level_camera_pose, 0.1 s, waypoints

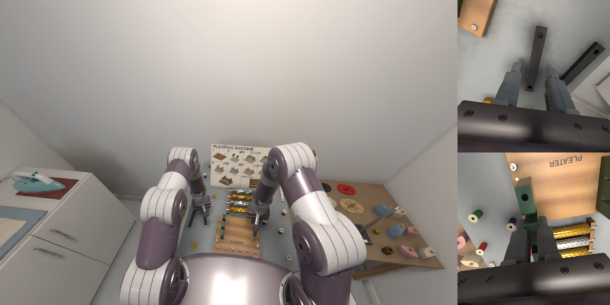R 130 758 309, 0 100 0, -99 0 11, 16. L -146 867 406, 0 100 0, -97 0 -25, 36. Base. Camera 920, 0 69 72, 100 0 0
R533690327500600500401500511016 L463717351500600500403500475036 B500500500

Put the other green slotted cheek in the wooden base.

R533691327500600501400500510006 L463717351501600500403500476036 B499500500
